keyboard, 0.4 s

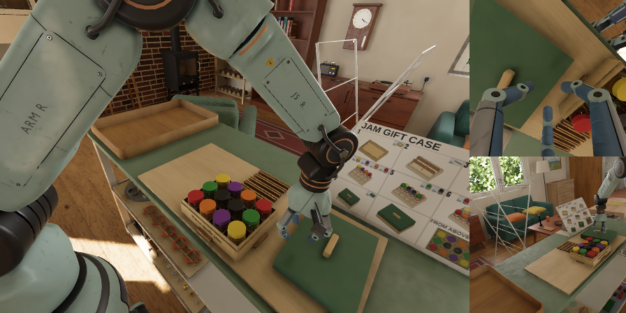R 173 430 333, -1 100 -1, -80 -1 59, 49, tips 0 -33 147, 28 16 146, -28 16 146. Base. Camera 533, 2 55 84, 100 -4 0

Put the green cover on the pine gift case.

> d73 f5 s8 e3 middle -1 1 0
